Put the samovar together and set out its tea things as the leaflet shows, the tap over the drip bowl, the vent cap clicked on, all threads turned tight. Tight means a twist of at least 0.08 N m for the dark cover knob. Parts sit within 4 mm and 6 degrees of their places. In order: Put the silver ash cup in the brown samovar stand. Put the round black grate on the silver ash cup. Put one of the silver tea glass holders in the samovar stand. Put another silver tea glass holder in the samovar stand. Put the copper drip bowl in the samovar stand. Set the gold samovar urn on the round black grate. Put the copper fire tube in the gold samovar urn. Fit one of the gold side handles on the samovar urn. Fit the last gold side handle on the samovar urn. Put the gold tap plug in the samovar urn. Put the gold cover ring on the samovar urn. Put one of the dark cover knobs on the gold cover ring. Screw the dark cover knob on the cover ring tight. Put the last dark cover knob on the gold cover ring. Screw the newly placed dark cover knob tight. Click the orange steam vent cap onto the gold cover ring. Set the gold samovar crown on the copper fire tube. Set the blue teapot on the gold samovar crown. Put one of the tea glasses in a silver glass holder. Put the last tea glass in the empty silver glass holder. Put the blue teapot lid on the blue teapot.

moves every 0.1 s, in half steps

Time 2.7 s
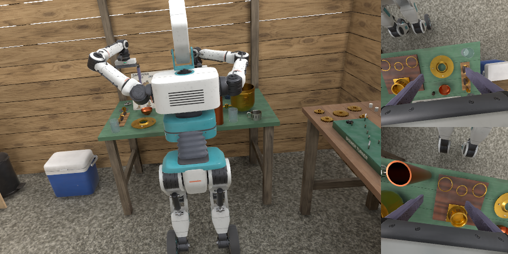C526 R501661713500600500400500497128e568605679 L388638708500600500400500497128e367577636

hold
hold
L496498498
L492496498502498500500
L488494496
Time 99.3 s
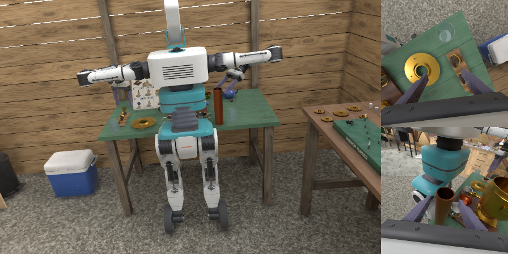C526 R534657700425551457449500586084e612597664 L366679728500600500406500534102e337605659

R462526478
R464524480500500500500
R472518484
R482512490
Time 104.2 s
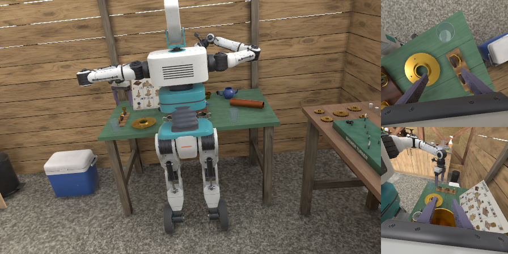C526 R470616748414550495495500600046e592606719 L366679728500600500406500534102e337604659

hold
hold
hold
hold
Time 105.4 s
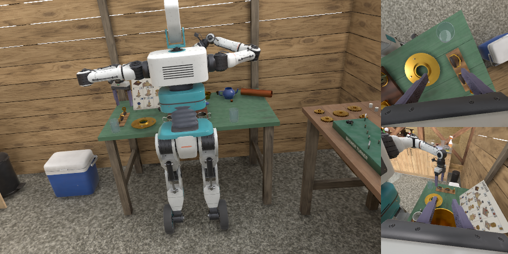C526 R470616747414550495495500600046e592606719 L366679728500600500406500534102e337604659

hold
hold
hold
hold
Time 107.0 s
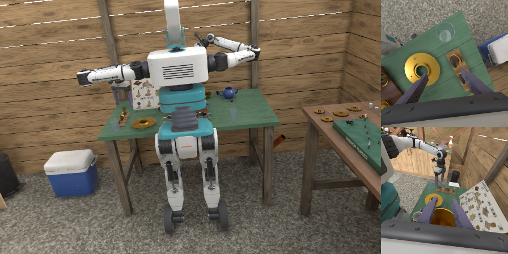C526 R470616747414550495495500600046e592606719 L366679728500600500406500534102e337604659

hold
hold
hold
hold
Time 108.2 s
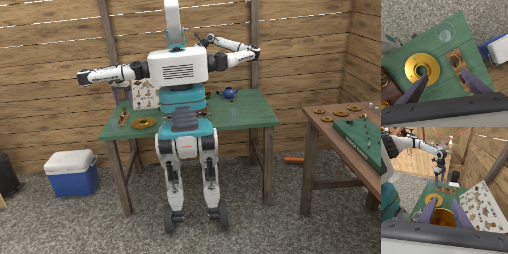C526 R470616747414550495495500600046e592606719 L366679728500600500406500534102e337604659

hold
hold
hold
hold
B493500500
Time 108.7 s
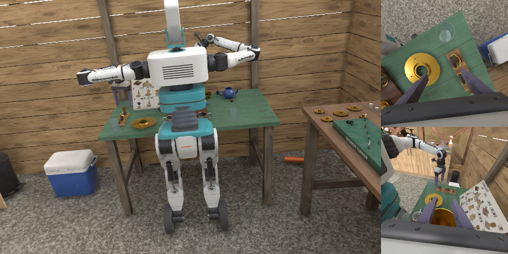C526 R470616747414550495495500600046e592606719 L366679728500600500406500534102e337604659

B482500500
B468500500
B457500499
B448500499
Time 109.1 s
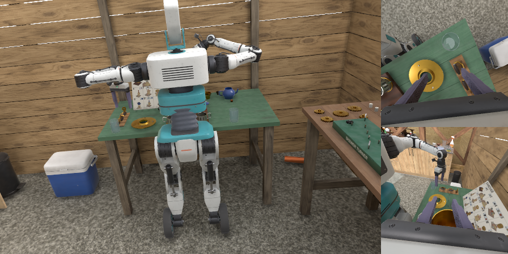C526 R470616735414550495494500600046e592606706 L366679716500600500406500534102e337604647

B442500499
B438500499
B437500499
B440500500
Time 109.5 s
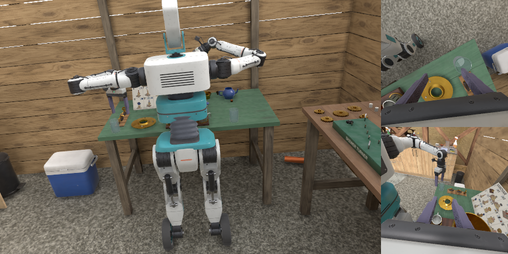C526 R471616712414550496495500600046e593606680 L367679693500600500406500535102e337604621

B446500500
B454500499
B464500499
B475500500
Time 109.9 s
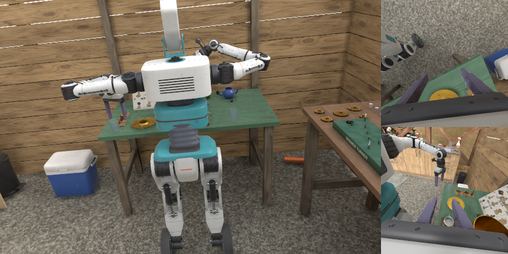C526 R471616687414550496495500600046e593606658 L367679669500600501406500535102e338604600

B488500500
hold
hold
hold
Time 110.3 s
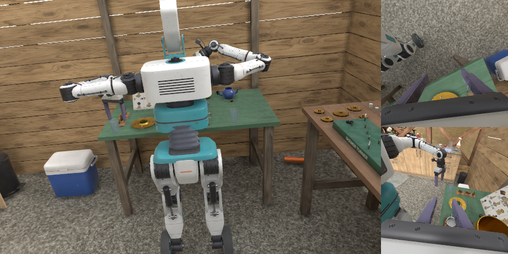C526 R471616685414550496495500600046e593606655 L367679666500600500406500535102e338604597

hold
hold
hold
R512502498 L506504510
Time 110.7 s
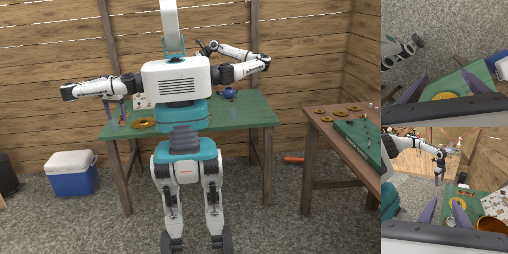C526 R471616685414550496495500600046e593606656 L367679666500600500406500535102e338604597

R528506494 L512508524500500500472
R556512489 L522514546
R580520485 L535520568500498500460
R602524481498500498500 L545528588500490500460
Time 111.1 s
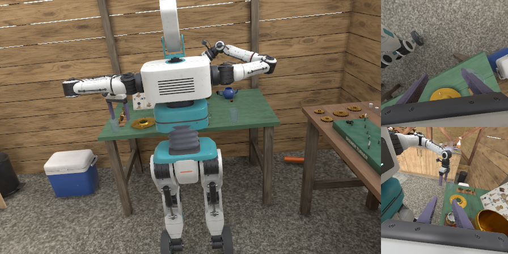C526 R480618683414550496495500600046e600608646 L371681674500600500406500534102e338601610

R614528479498500494500 L551534599500484500460
R622532477494504486500 L553536603502478500460
R626534477490506476500 L553536605502474500470e551494617
R626534477490508470500 L553538605502472500500e561498613
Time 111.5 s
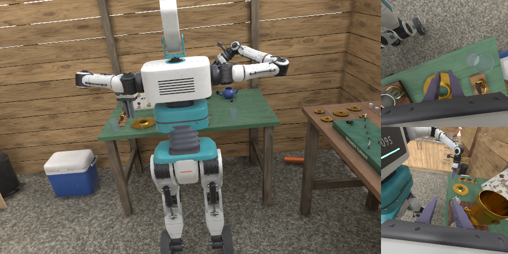C526 R509625678419558497499504600046e610605625 L383690698500600499402500519024e346599637

R628536479488510466500 L551538603502472500500
R630538479486512462500 L547536592502478500500
R630538479486514460500 L539528576502484500500
R632538479488516458500 L527520554502490500500
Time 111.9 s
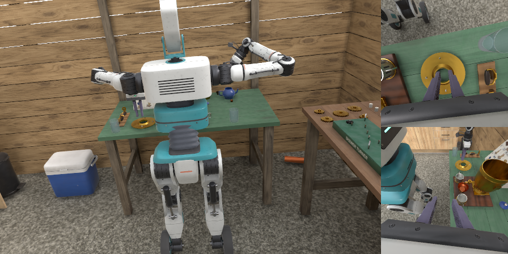C526 R536633674436577497510512599046e613600611 L393697718500600499400500502024e360602657

R634536477490518456500 L514512534502494500500
R634536477490518454500 L504504516
R634536479492518456500 L502500504
R634534479494520458500e500494462 L500500500502500500500
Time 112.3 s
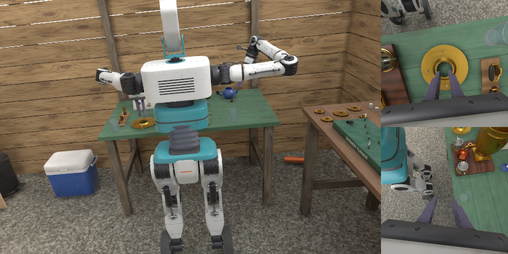C526 R561640669460591498525513596046e613597601 L395699722500600499400500500024e364604660

R634534479496520460500
R634532479498518462500
R630532477498516466500
R616528481498514472500
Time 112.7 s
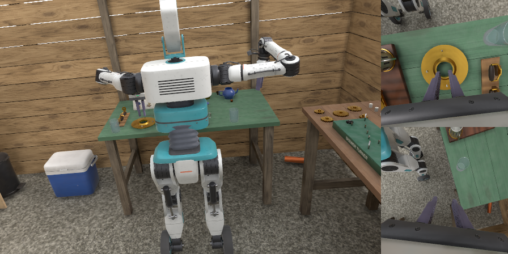C526 R594648664489599500542505590046e612595591 L395699722500600500400500500024e364604660

R596524483500510478500
R566516489500506486500
R540510494500504492500
R520504498
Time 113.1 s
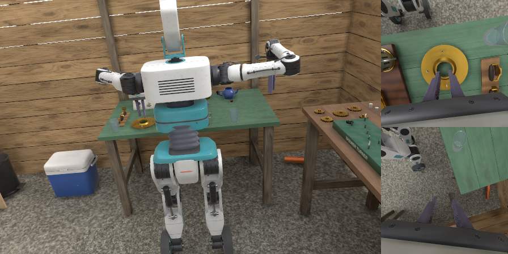C526 R608651662499600500547501588046e611593587 L395699722500600500400500500024e364604660

hold
hold
hold
L500506500
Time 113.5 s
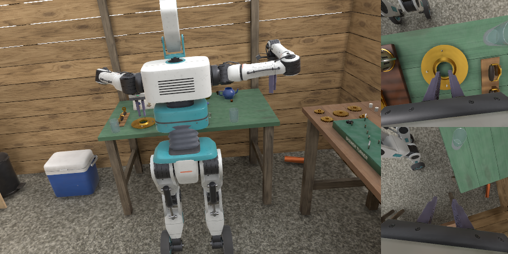C526 R610652662500600500548500588046e611593587 L395699722500600500400500500024e364604660

L500514500
L500524500
L500532500
L500536500
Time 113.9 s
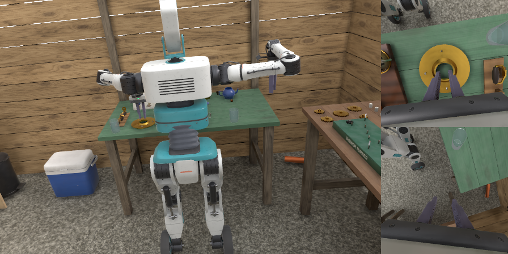C526 R610652662500600500548500588046e611593587 L395705722500600500400500500024e364607660

L500536500e510514508
L500536500e512512510
L500534500
L500528500
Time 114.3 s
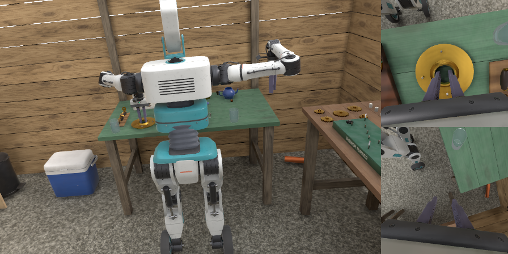C526 R610652662500600500548500588046e611593587 L395712722500600500400500500024e367610662

L500518498
L500508492
L500502482
L500500468
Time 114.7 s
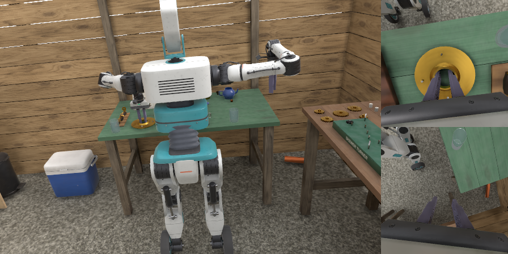C526 R610652662500600500548500588046e611593587 L395714720500600500400500500024e366611661

L500500458
L499500448
L499500448
L499500448
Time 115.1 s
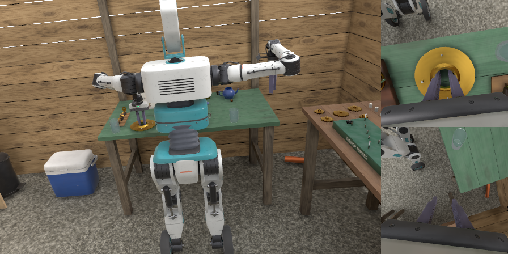C526 R610652662500600500548500588046e611593587 L395714711500600501400500500024e360609655

L499500450e478486478
L499502448
L499500450
L499500448
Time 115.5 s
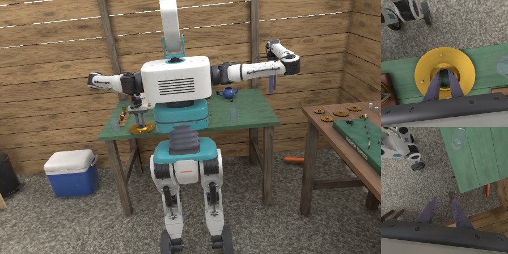C526 R610652662500600500548500588046e611593587 L395714698500600501400500500024e355607650

L500500454
L500500462
L500498476
L500490492
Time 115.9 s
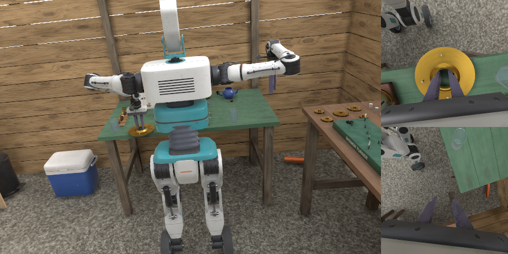C526 R610652662500600500548500588046e611593587 L395714692500600501400500500024e351607645

L500476504
L500452508
L500434504
L500424502
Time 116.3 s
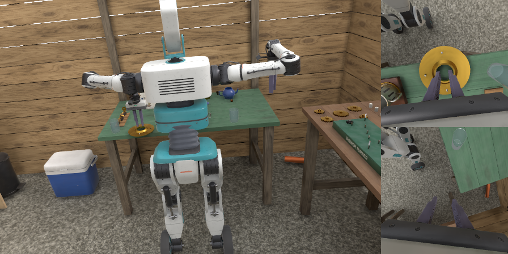C526 R610652662500600500548500588046e611593587 L395702693500600500400500500024e349603643

L500428500e492472484
Re500506498 L500446500e492476490
L500466500
L500484500
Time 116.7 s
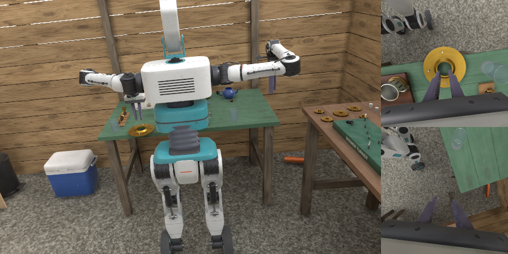C526 R610652662500600500548500588046e611594587 L395692692500600500400500500024e348599640

hold
L500500500
hold
L502500502
L508502510504500498500
L520506520510502496500
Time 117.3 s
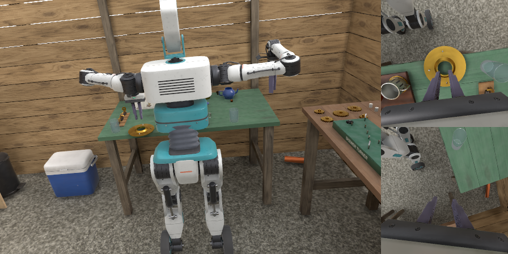C526 R610652662500600500548500588046e611594587 L395692693500600501400500500024e348599640

L538512538522504490500
L559516555532504482500
L579516569544502470500
L589514573552500457503
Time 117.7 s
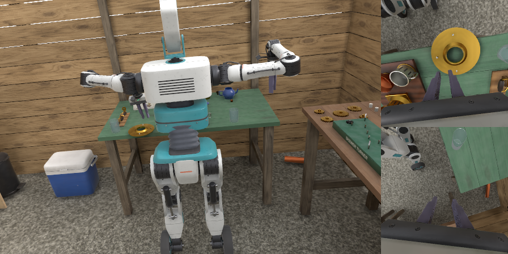C526 R610652662500600500548500588046e611594587 L408695705514596524401513504024e348602641

L569508553551494447500
L542500534549490441500
L516496512539492450500
L496496492524496466500
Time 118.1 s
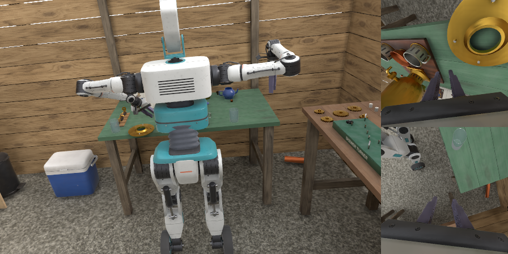C526 R610652662500600500548500588046e611594587 L418696713543571555412547509027e343611629

L486498486516496476500
L484498484512496480500
L480500480510498482500
L476500478510498484500
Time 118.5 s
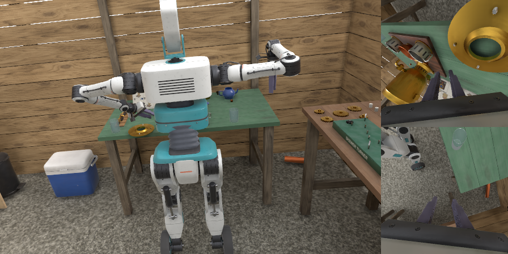C526 R610652662500600500548500588046e611594587 L415695709553558562420559512027e340614618

L474502474508498484500
L466500460506500482500
L451498443506502476500
L439496429506502472503
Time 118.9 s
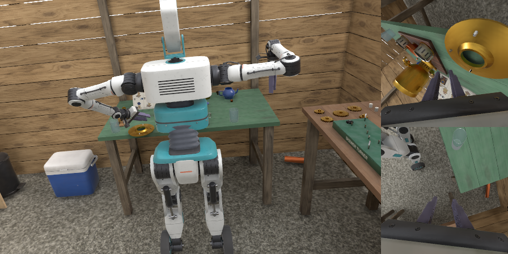C526 R610652662500600500548500588046e611594587 L409695703559548565428568515027e339614608

L437494419504502472500
L437494415500504470500
L437494415498506468500
L433498419494504464500
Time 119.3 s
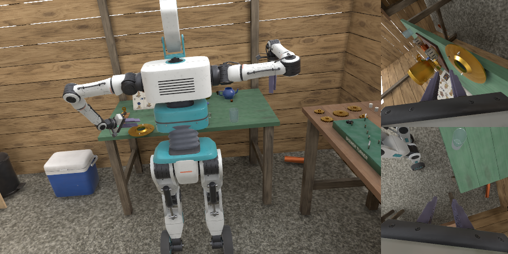C526 R610652662500600500548500588046e611594587 L393694682570531564447583518030e338607603

L429506427490498458500
L431522441488490454500
L444548465489482452500
L464566488490476454500
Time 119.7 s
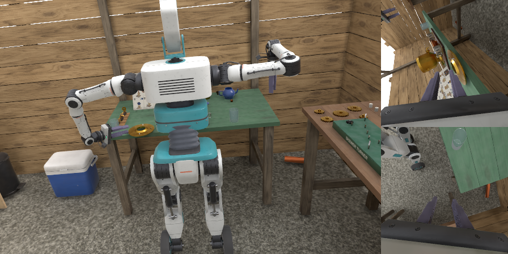C526 R610652662500600500548500588046e611594587 L379697670574515566472595509030e340619604

L488574506490472460500
L504568516492476470503
L512550516496482480500
L510528514498490490500
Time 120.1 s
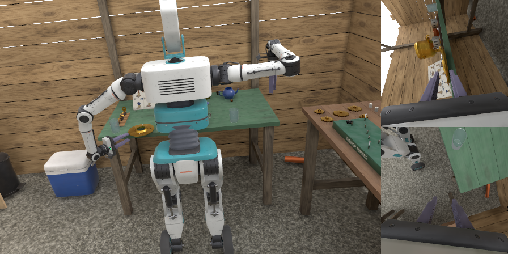C526 R610652662500600500548500588046e611594587 L377712671564501577497600501032e348640604

hold
L502504504498498500500
hold
L500500500
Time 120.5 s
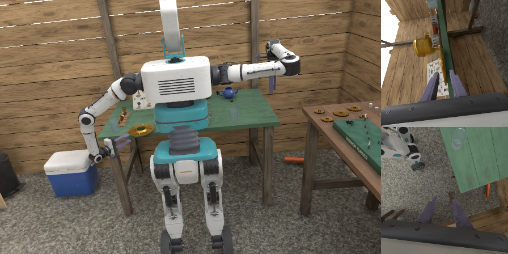C526 R610652662500600500548500588046e611594587 L378714672561500579500600500033e349641604

hold
hold
L504500504
L508500510500500500496
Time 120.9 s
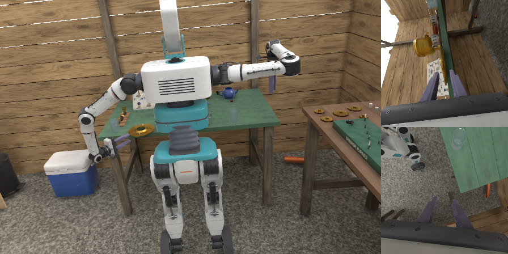C526 R610652662500600500548500588046e611594587 L378714672561500579500600500033e348641604

L514500518
L518500524500500500494
L520500526
L520500526
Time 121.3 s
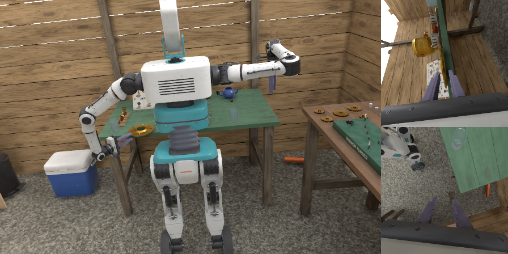C526 R610652662500600500548500588046e611594587 L381714676561500579500600500027e349641605

L516500520
L510500514
hold
hold
